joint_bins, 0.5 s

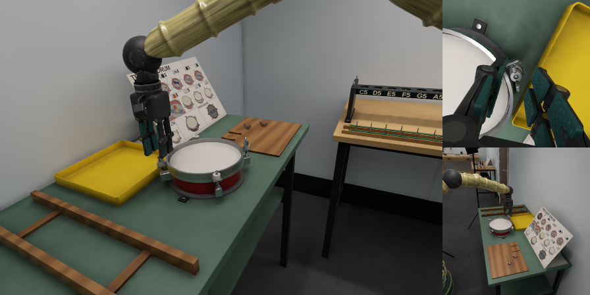R joints 124 -2 24 63 -21 -65 -69, 934 -15 115, 0 1 -100, 100 6 0, 34. Torso joints 527. Base. Camera 490 482 417, 41 -80 -44, -90 -43 -6

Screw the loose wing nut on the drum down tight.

124 128 127 130 127 134 129 77 128 128 128 128
